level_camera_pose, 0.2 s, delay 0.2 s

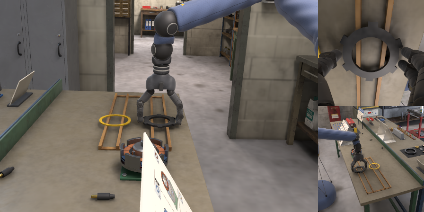R 19 456 1229, 1 100 1, 100 -1 3, 124, tips 0 -73 177, 15 73 178, -15 73 179. Base. Camera 489, 1 32 95, 100 -4 0
R505614557501600501600499503124t500500500i500500500m500500500 B500500500

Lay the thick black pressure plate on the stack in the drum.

R505615557500600501600500503117i500493500m500496500
